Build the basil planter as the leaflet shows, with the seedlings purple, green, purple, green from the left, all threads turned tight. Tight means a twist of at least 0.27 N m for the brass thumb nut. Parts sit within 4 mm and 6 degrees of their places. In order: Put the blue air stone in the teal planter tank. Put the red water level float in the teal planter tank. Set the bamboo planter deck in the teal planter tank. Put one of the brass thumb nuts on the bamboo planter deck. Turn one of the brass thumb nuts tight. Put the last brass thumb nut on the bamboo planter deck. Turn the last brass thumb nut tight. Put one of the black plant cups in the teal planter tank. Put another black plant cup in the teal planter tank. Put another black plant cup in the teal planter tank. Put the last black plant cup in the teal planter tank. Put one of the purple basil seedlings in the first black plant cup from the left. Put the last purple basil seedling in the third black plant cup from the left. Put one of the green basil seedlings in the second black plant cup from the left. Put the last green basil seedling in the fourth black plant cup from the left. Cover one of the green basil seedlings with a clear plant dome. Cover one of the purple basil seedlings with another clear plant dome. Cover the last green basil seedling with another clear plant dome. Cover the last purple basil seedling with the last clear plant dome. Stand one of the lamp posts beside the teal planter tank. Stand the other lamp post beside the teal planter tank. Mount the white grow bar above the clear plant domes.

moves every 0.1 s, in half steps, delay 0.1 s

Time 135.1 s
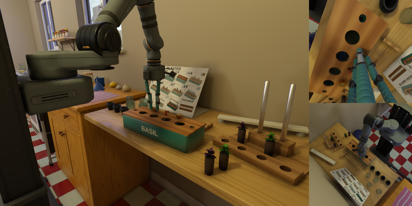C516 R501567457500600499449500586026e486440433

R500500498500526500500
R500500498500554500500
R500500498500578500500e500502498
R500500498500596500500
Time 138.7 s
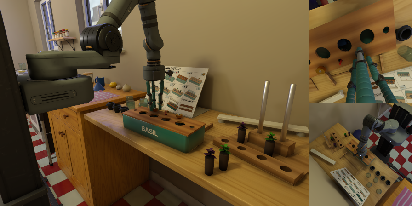C516 R501567456500600499405501532034e487438439

R500500500500426500500
R500500502500406500500
R500500500500400500500
R500500500500396500500
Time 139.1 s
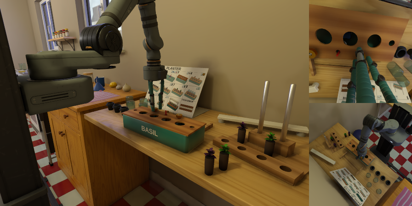C516 R501567456500600500402500478034e487438438

R500500500500396500500
R500500500500396500500
R500500500500398500500
R500500500500398500500
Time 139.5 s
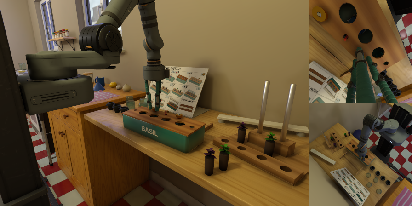C516 R501567456500600500454500411034e487439436

R500500500500398500500
R500500500500396500500
R500500500500396500500
R500500500500396500500
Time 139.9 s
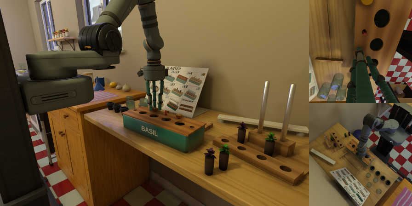C516 R501567456500600500519500402034e487439436

R500500500498396498500
R500500500500400498484
R500500502500416500500
R500500500500438500500
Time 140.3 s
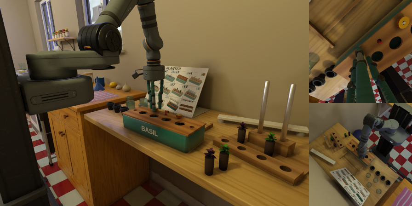C516 R501567456500600500584500446029e487440435

R500500500500466500500
hold
hold
R500500498500500500500
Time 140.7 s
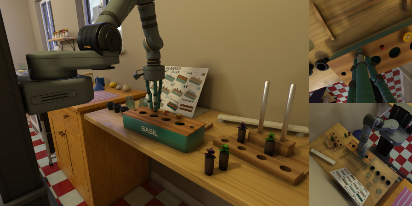C516 R501567457500600500591500460026e487440435

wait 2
R500500498500522500500
R500500498500548500500
R500500498500572500500
R500500498500590502500
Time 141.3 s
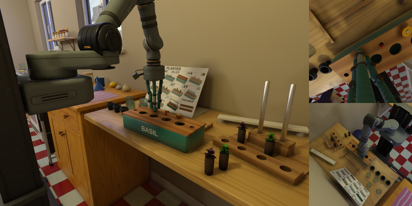C516 R501567457500600500580500440026e487439435

R502500498500598502500
R502500498500598500500e500502498
R502500498500598500500
R502500498500596500490
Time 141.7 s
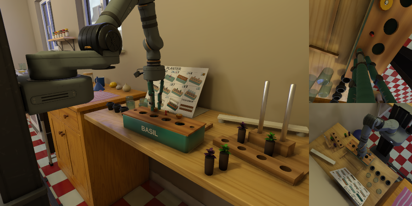C516 R501567457500600500521500402026e487440436

R502500498500580500500
R502500498500564500500
R502500498500548500500
R502500498500538500500
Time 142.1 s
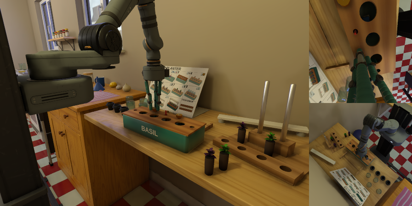C516 R501567457500600499466500406025e487439437

R502500496500532500500
R502500496500532500500
R502500496500532500500
R502500496500532500500
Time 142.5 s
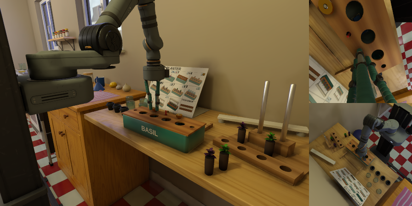C516 R501567457500600499447500415025e487439437

R502500496500532500500
R502500496500532500500
R502500496500532500500
R502500496500532500500
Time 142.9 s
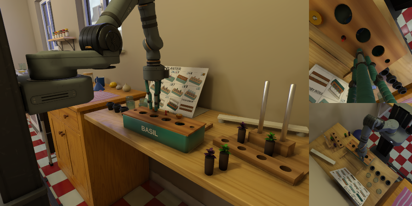C516 R501567457500600499426500432025e487439438

R502500496500532500500
R502500496500532500500
R502500496500532500500
R502500496500532500500
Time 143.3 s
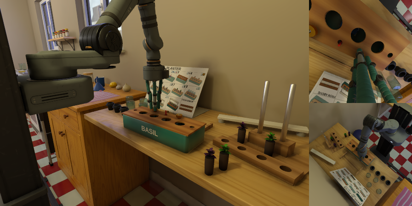C516 R501567457500600499413500451025e487439438

R502500496500532500500
R502500496500532500500
R502500496500532500500
R502500496502532500500
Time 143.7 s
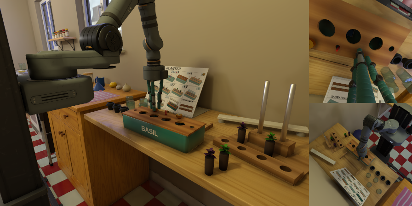C516 R501567457500600499404500473025e487439439

R502500496502532500500
R502500496500532500500
R502500496500532500500
R502500496500532500500
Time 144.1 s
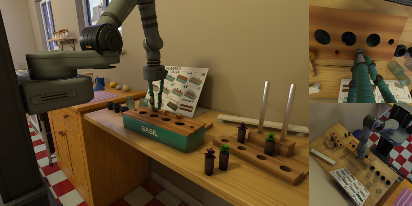C516 R501567457500600500400500497025e487438439

R502500496500532500500
R502500496500532500500
R502500496500532500500
R502500496500532500500
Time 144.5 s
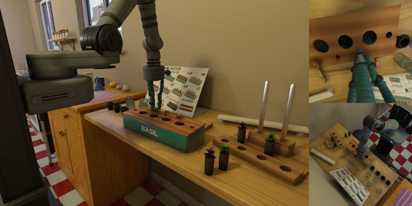C516 R501567457500600500402500517025e487438439

R502500496500532500500
R502500496500530500500
R502500496500518500500
hold
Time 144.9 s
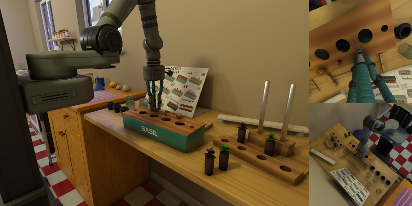C516 R501567457500600500409500541025e487438440

R500500498500500500500
hold
hold
hold
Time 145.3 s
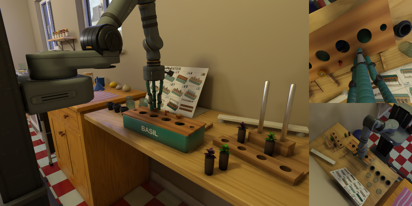C516 R501567457500600500409500541025e487438440

hold
R500500498500508500500
R500500498500516500500
R500500498500520500500
R500500498500520500500
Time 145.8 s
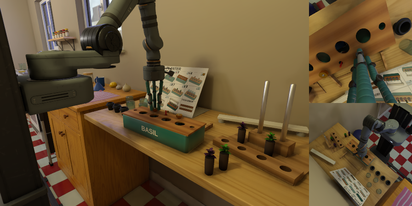C516 R501567457500600500412500547025e487438440

R500500498500514500500
hold
hold
R500500500500502502510
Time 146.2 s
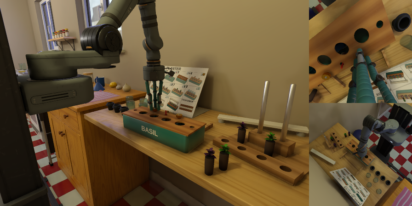C516 R501567457501600500415500553025e487438440

R500500500500498502508
R500500500500480500500
R500500500500456500500
R500500500500430500500
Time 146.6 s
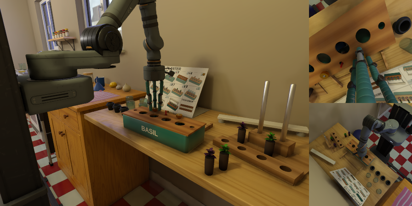C516 R501567457500600500408500539034e488438440

R500500500500412500500
R500500500500404498500
R500500502500402498500
R500500502500402500500
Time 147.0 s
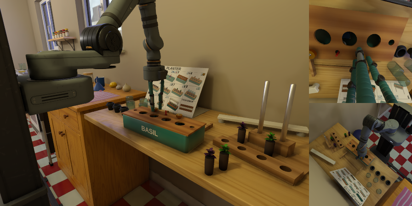C516 R501567457500600500402500481034e487438439

R500500500500402500500
R500500498500402500500
R500498500500402500500
R500500502500402500500
